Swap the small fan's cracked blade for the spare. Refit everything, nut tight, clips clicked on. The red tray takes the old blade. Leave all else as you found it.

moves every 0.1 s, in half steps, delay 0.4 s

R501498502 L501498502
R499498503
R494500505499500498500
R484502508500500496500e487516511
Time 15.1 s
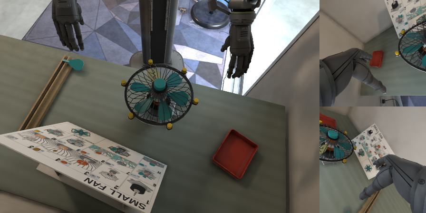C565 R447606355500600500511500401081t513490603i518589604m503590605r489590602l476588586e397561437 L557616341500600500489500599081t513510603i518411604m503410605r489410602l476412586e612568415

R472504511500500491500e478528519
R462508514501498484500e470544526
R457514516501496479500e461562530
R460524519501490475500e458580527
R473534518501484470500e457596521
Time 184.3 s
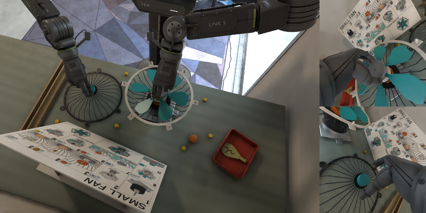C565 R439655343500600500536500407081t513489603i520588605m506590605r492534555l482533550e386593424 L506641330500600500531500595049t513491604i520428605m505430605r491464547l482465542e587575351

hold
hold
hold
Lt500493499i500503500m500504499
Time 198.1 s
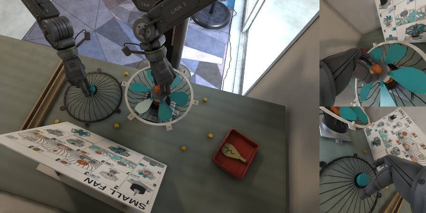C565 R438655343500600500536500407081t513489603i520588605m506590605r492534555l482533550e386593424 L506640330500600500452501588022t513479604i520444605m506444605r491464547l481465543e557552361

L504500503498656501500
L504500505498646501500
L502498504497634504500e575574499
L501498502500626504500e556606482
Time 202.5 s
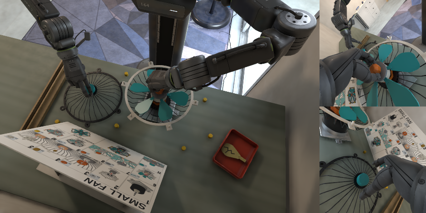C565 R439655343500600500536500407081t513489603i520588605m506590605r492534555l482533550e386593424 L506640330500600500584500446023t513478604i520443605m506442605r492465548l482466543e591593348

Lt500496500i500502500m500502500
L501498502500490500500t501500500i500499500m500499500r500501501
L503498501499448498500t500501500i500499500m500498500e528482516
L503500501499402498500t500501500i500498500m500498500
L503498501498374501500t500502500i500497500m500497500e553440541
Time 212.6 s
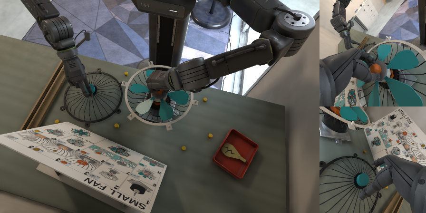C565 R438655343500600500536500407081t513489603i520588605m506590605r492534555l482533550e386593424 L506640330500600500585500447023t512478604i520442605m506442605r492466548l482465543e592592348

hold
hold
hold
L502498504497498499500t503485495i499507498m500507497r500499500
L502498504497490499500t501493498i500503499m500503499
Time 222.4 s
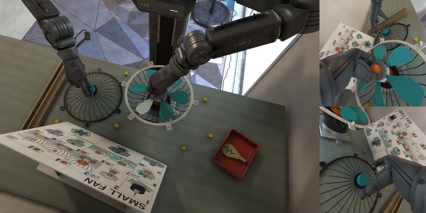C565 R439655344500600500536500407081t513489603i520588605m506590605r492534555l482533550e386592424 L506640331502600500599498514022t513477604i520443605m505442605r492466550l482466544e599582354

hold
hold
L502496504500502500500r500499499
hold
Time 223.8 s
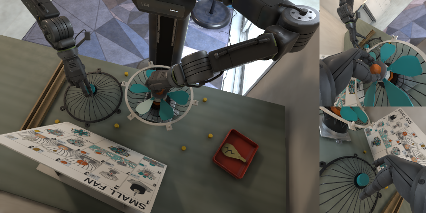C565 R439655344500600500536500407081t513489603i520588605m506590605r492534555l482533550e386592424 L507640330502600499599498487028t513480605i521439605m505439606r492466548l482465543e598588352

L498496501497358504500i499500500
L497496499497350504500e406454475
L497496499496344502500r500500502l501502503e361414487
L497496499496342502500t500495500i500505500m500505500r500501506l501502506e324378516
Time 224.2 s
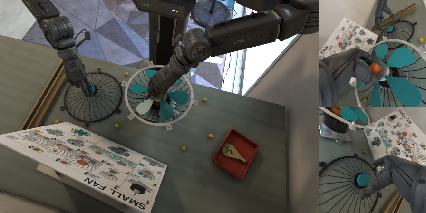C565 R439655344500600500536500407081t513489603i520588605m506590605r492534555l482533550e386593424 L507640331502600501581498558033t513483604i521437605m505437605r492466548l482465543e598579355

L500496500496342497500e299364548
L503494501496364497500t500495500i500505500m500505500e325396556
L504494500496410497500t500496500i500503500m500505500
L504496500497478499500t500499500i500501500m500501500
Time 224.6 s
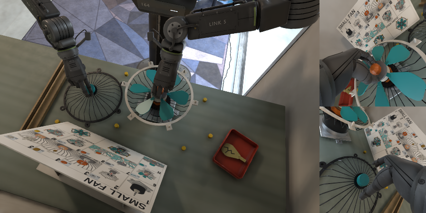C565 R439655343500600500536500407081t513489603i520588605m506590605r492534555l482533550e386592424 L506640331500600502520498598034t513484604i520437605m505437605r492466551l482466546e587572352

L504498500500554500500t501494498i499505499m500504498r500500499l500500499
L505498502500612500500t502486496i499507498m500507497r500500498l500500498e605520487
L504498503500644500500t501481494i499509497m500508496r500500497e652558475
L504498503500654500500i499508498m500507498l501500498e670584476
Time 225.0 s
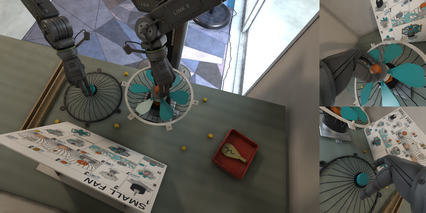C565 R438655344500600500536500407081t513489603i520588605m506590605r492534555l482533550e386593424 L506640331500600500453500588026t512480605i520441606m505441606r492467556l482467550e558554359

L504496503498658501500t499482495i499509498r500500498l501500498e660596487
L504496503496654502500t499483495m500508498r500500498e634594497
L504496503497644504500r500500498l500500498
L503496501497634504500t499484495m500509497r500500498l500500498e567590492
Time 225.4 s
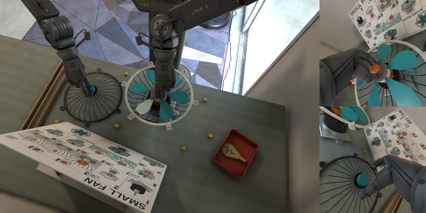C565 R439655343500600500536500407081t513489603i520588605m506590605r492534555l482533550e386592424 L506640331501600501520498598022t515478604i520443605m505443605r492467553l482467548e578560357

L502496499499632503500e541600480
L502496499499634503500r499500498l500500498
L502496499502640504500
L501496502502648504500t499485496
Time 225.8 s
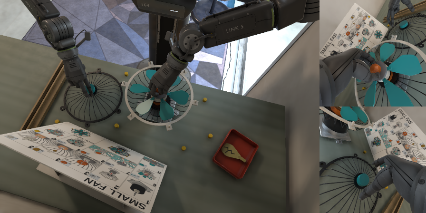C565 R439655343500600500536500407081t513489603i520588605m506590605r492534555l482533550e386593424 L506640331502600500586498551022t513477604i521442605m505442605r492467551l483467546e597574356

L501496502503624505500t499493498i499504499m500505499e441552460
Lt500500499i500499500m500500501r501500501l500500501
L502496504501502502500t500501500m500499500
L502498504499430498500t500501500i500498500m500498500
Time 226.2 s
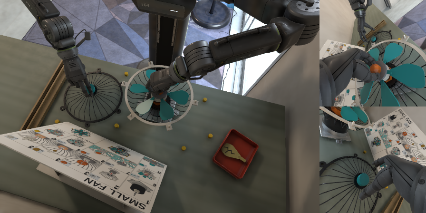C565 R439655344500600500536500407081t513489603i520588605m506590605r492534555l482533550e386593424 L507640330502600499597498475022t513477604i521442605m505442605r492467549l482467544e596589350

L502498504499384498500t500501500i500498500m500497499e553452537
L502498504499368503500t500502500i500496500m500497500
L501496502500368504500t500503500i500496500m500496500
L500496504500370504500m500498500e504440522
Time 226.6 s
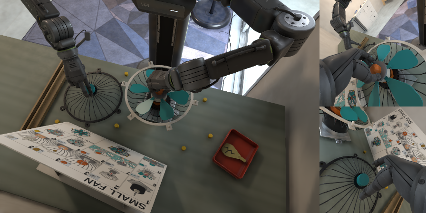C565 R439655343500600500536500407081t513489603i520588605m506590605r492534555l482533550e386592424 L507640330501600499591499459027t513480604i521441606m505440606r493467550l482467545e594591349

L500496504500370504500t500503500i500499500m500500499r499500503l500500501e485462505
L499496503499362503500i499501500m500501500l500500503
L497496499497354504500t499502500m500501500
L497496499497346504500r500500502l501501502e385442478
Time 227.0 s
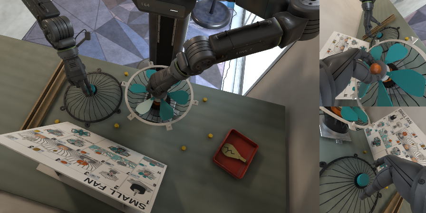C565 R439655343500600500536500407081t513489603i520588605m506590605r492534555l482533550e386592424 L507640330502600500595498532033t513482604i521436606m505436606r493467550l482467545e599581355

L496496502496344502500t499499500i500503500m500502500r500499503l500500503e343398498
L498498501497342499500t500495500i500506500m500505500e308366530
L502496499496344497500i500506500m500505500e300370554
L504494500496380497500t500496500i500506500m500505500e347414552
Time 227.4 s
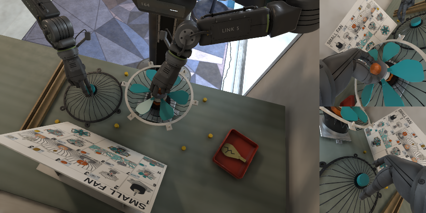C565 R439655343500600500536500407081t513489603i520588605m506590605r492534555l482533550e386592423 L507640331500600502543498590034t513484604i520437606m505437605r492467553l482467548e590575352

L505494502496428497500t500496500i500501499m500500499
L505496502t500501500i499502499m500501499
Lt501495499i499506499m500505499r500500499l500500499
Lt501488497i499509498m500508498r500500497l501500498
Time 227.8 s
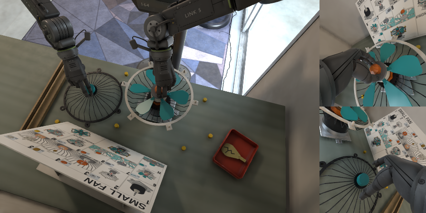C565 R438655344500600500536500407081t513489603i520588605m506590605r492534555l482533550e386592424 L506640331499600501461499592026t513480604i520442606m505441606r492466555l482467550e561555358

Lt501481495i499511497m500509497
L502498504500518500500l501500498
L501498502500564500500t501486496i498508498m500505498r500500498l501500498
L502498504500612500500t501488497r500500498e604516490
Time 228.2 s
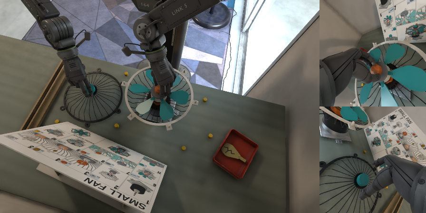C565 R439655343500600500536500407081t513489603i520588605m506590605r492534555l482533550e386592423 L506640330500600500449500586025t513480604i520442606m505443605r492466555l482467550e557554360

L502498504500642500500r500500498l500500498e652554475
L502498504500654500500t500486496i499509498m500507498r500500498l500500498e671584473
L504498503501656502500t500485496i499511498r500500498e666598484
L504498503499654503500t500483495i498511497m500509497r500500498l500500498e640596495
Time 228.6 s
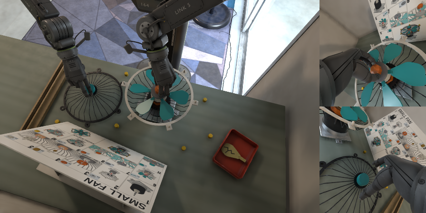C565 R438655344500600500536500407081t513489603i520588605m506590605r492534555l482533550e386592424 L506640330500600500475500597023t513479604i520443605m505443605r492466552l483467547e564554359

L504498503499644503500i498511497r500499498
L504498503497634504500l500499499e571586495
L503496501499630503500l500499499e544602481
L503498501500632504500
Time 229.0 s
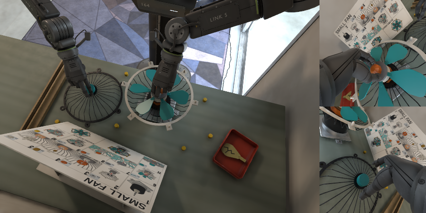C565 R439655343500600500536500407081t513489603i520588605m506590605r492534555l482533550e386593424 L506640331502600501559498581023t514478604i521443606m505442605r492466550l482467545e590567356

L503498501502640504500r499499499l500499499
L504498503504648503500e450574455
L502496504504628503500t499492498i499506499m500505499
L502496504504582503500t500501500i500501500m500501500r501501501l500501501
